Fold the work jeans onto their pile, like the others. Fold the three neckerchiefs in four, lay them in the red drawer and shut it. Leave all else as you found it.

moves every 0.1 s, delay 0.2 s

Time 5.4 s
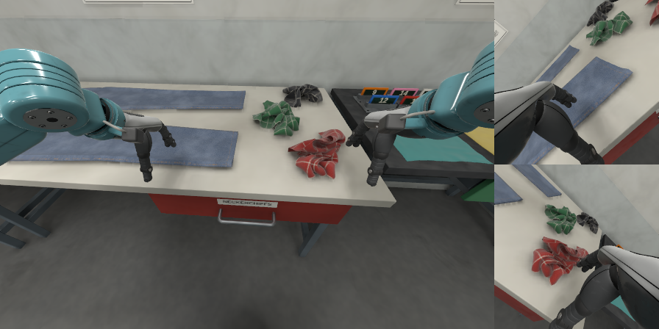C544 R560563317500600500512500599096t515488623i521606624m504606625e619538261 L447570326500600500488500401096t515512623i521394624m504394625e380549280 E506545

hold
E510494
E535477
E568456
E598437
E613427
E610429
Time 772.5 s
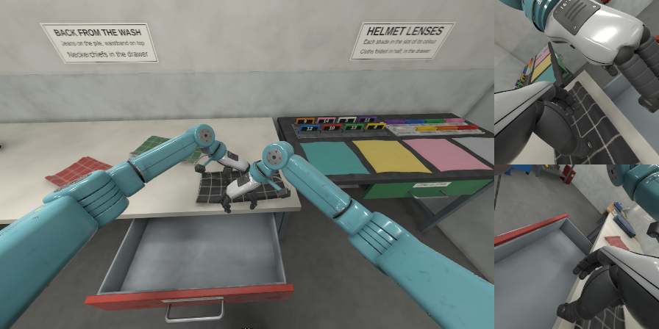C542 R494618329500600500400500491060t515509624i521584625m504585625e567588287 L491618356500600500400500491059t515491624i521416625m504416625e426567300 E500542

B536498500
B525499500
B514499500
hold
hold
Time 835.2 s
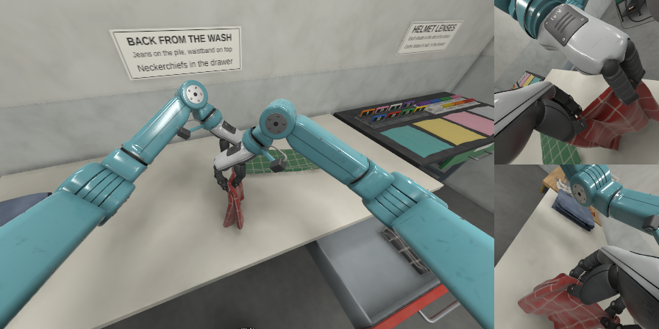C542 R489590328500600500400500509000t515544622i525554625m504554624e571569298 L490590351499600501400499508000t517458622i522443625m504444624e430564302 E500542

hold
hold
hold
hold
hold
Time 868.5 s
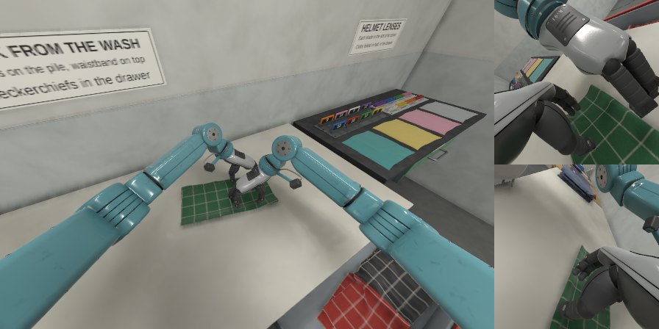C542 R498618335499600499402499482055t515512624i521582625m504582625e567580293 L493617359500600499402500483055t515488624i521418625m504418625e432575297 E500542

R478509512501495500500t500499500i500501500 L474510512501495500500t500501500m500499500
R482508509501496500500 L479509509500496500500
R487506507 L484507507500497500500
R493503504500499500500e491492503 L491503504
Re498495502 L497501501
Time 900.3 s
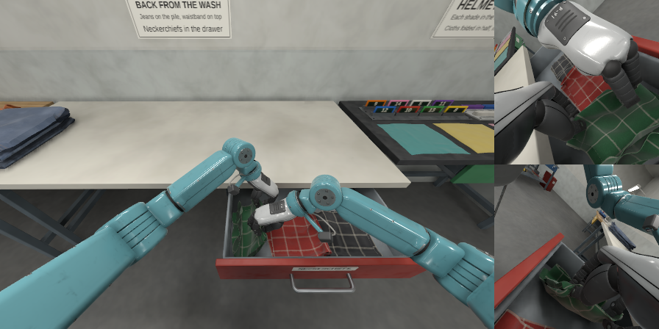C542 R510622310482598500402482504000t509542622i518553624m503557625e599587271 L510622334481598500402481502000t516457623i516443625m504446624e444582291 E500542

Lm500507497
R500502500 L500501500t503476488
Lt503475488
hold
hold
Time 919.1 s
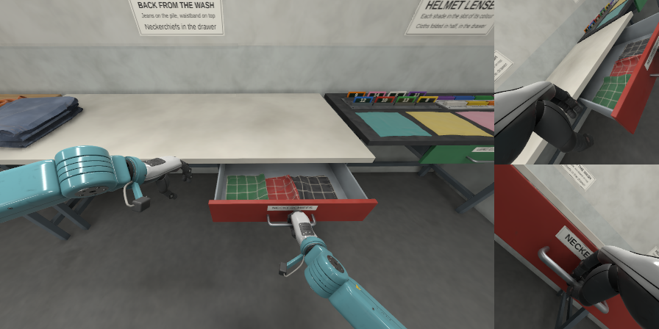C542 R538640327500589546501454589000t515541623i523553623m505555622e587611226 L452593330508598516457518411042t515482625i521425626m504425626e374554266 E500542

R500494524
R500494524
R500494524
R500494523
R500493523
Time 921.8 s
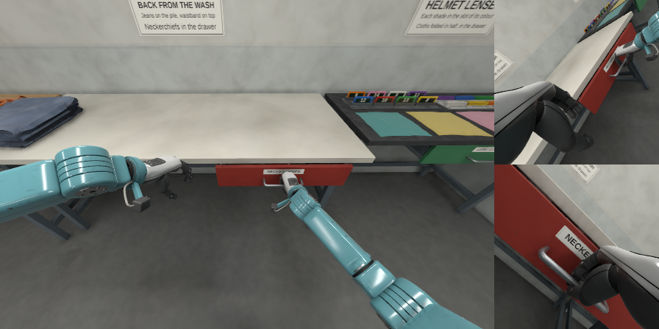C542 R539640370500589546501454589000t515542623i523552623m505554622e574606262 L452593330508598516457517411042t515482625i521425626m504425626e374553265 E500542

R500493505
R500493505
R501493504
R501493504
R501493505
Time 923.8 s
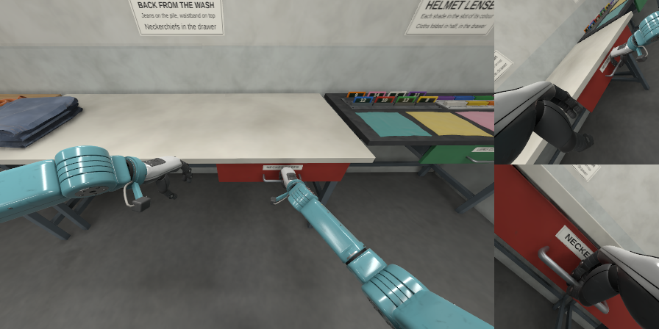C542 R539640377500589547501453589000t516541623i523551623m505553622e571603267 L452593330508598516457518411042t515482625i521425626m504425626e374554266 E500542

R501493507i498490495m499499500
R501493508i499489495
R501492508
R500500499500500500500i498491496
hold
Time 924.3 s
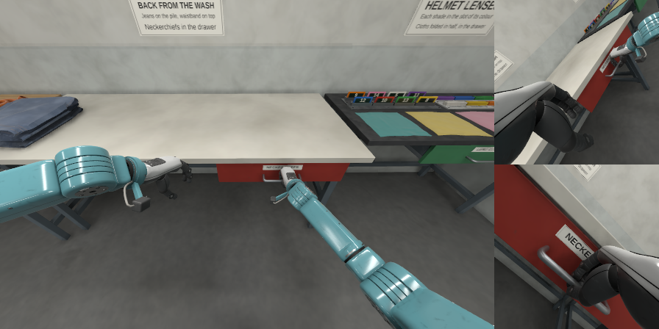C542 R539640378500589546501454589000t515541623i522548622m504552622e570603268 L452593330508598516457518411042t515482625i521425626m504425626e374554266 E500542

Ri498490495m501499499
Rt505523489i499488494
Ri498488494
hold
Rt502513495i498494497m500499500
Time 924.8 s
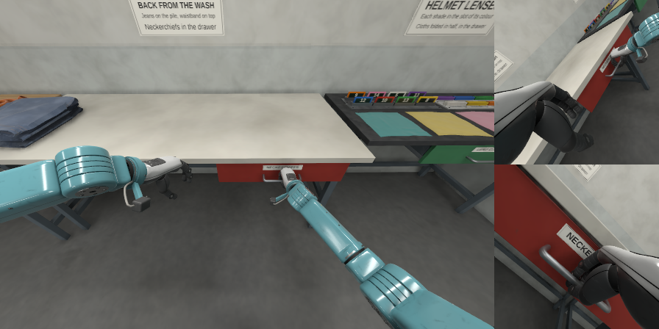C542 R539641377500589546501454589000t515544622i524549623m505552621e570603268 L452593330508598516457518411042t515482625i521425626m504425626e374554266 E500542

R501496501t502501500i504498500m500499500
Rt502499500i504500500m500501500
R500496500t501499499i502501500m500502500
R500497499t500503499i501500500m500501500
Rt500503499i501500500m500501500
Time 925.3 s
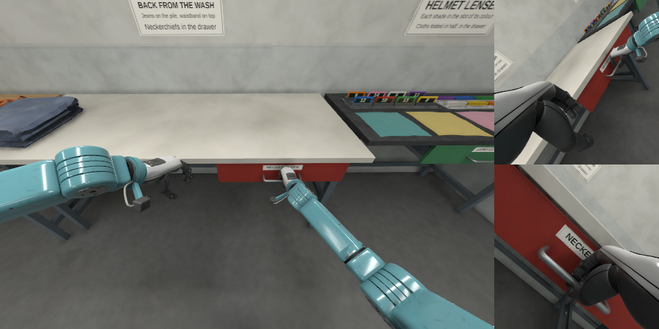C542 R539640377500588547501453588000t515539623i524551623m505553621e570603268 L452593330508598516457517411042t515482625i521425626m504425626e374554266 E500542

R500498499t500498499i501507500m500506501
Rt500489500i500515501m500514503
R500499499t501486500i498517501
Rt501488501i498510502m499511503
Rt501495501i497504501m499509502
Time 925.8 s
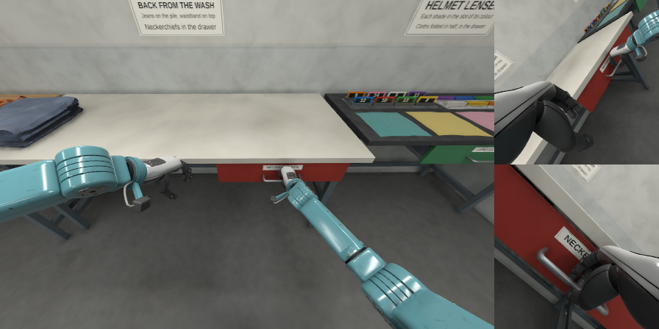C542 R539639377500588547501453588014t514532623i525561624m505560623e571603268 L452593330508598516457518411042t515482625i521425626m504425626e374554266 E500542

Rt500500501m499509502
Rm499509501
R501499501t500501500m499510501
R501494499m499510501
R501487497t500499500i500502500m499511501
R500481492m500510501
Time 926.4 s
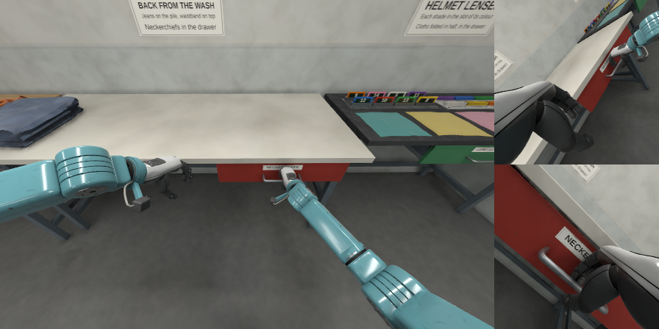C542 R539639376500588547501453588027t515525624i522568625m504567625e571604267 L452593330508598516457518411042t515482625i521425626m504425626e374554266 E500542

R500478487t500497500i500503500m500510501
R500478483t500496500i499503500m500508501
R500478481m500504500
R501482479t500496500i500503500m501497500
R501482478499499500500t500496500i500503500
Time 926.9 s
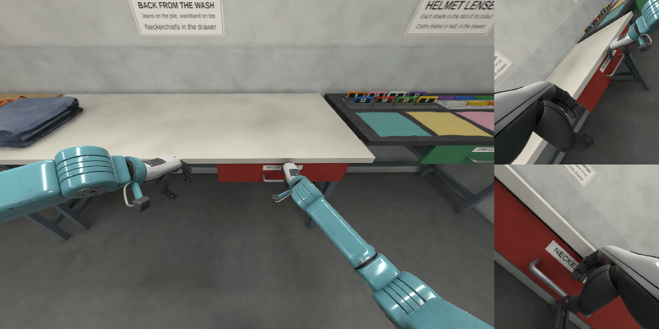C542 R539629370500588547501453588039t515522624i521572625m503580626e575604264 L452593330508598516457518411042t515482625i521425626m504425626e374554266 E500542

R502483478498498500500i500504500e517498493
R503483479497497500500t500497500m500499499
R504484479496496499500t500497500i500503500m500501499
R505484478497496499500
R507483478497496500500t500497500i500502500m500503500
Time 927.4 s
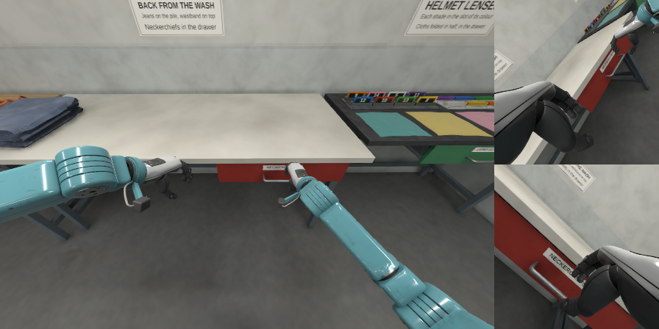C542 R539619359499590544498456590044t515517624i521576625m504576625e583605259 L452593330508598516457518411042t515482625i521425626m504425626e374554266 E500542

R508484478497497500500
R509485478497497500500t500497500i500503500m500503500
R509486477496496500500i500502500
R511486477496496500500t500497500i500503500m500503500
R512487477497497500500
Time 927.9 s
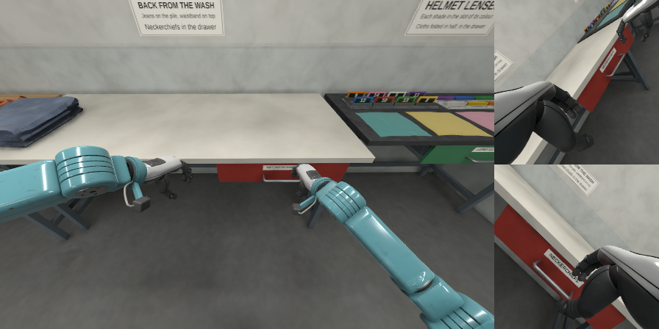C542 R543611347496592539492460591051t515514624i521580625m504580625e592602255 L452593330508598516457518411042t515482625i521425626m504425626e374554266 E500542

R512489478497497500500t500497500i500503500m500503500
R511490480497497499500
R510492484498497499500i500502500
R507494488498498500500
R504497493
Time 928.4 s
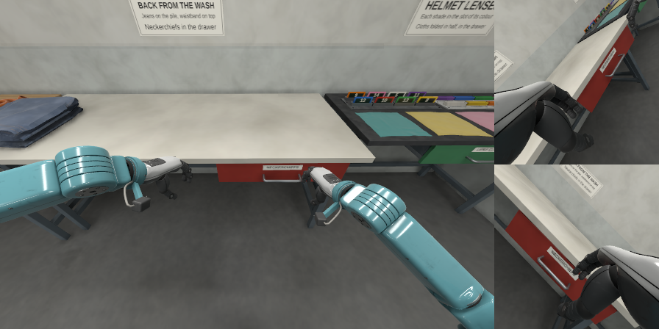C542 R549605335495594534486465593058t514510624i521583625m504584625e602598250 L452593330508598516457518411042t515482625i521425626m504425626e374554266 E500542

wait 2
R500500500
hold
E507496
E529484
E561467
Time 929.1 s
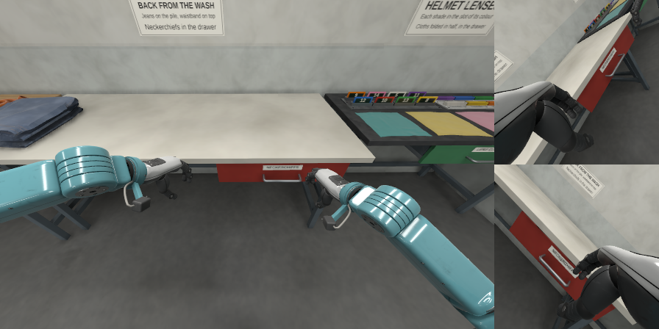C542 R550604333494594533485467593059t514510624i521584625m504584625e606596248 L452593330508598516457518411042t515482625i521425626m504425626e374554266 E500542

E593451
E614440
E618438
E605445
E575461
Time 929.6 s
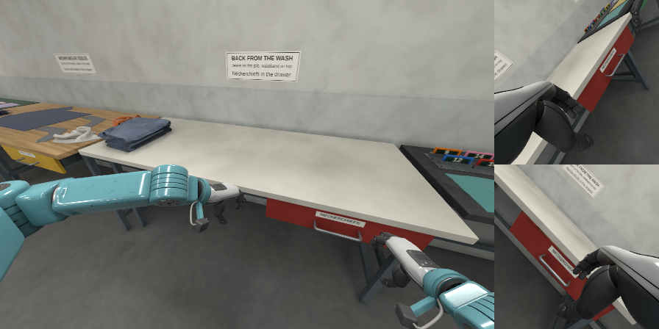C529 R587609302508594532523467591059t514510624i521584625m504584625e604601203 L496598339513598511426518435042t515482625i521425626m504425626e398558310 E523530

hold
hold
hold
hold
hold
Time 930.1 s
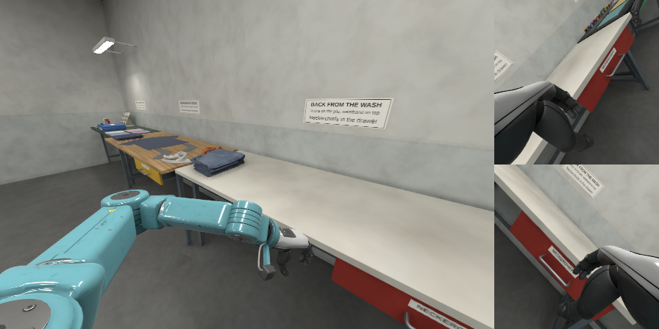C520 R605612270518594528551467579059t514510624i521584625m504584625e591604170 L531601333516598507409518462042t515482625i521425626m504425626e429562337 E542520

hold
hold
hold
hold
hold
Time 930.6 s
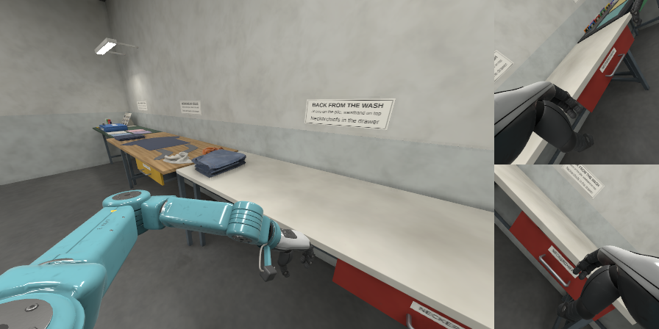C519 R606612269518594528551467579059t514510624i521584625m504584625e590604169 L531601333516598507409518462042t515482625i521425626m504425626e430562337 E542520

hold
hold
hold
hold
hold
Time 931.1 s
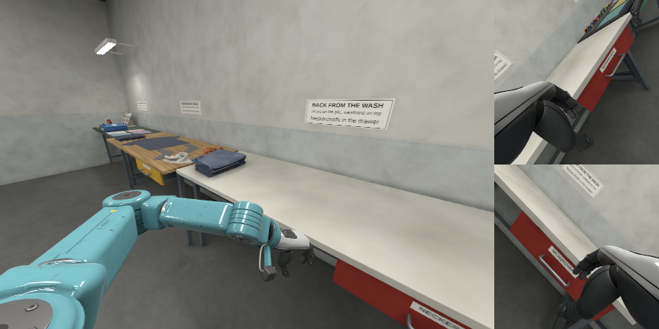C519 R606612269518594528551467579059t514510624i521584625m504584625e590604169 L531601333516598507409518462042t515482625i521425626m504425626e430562337 E542520

done
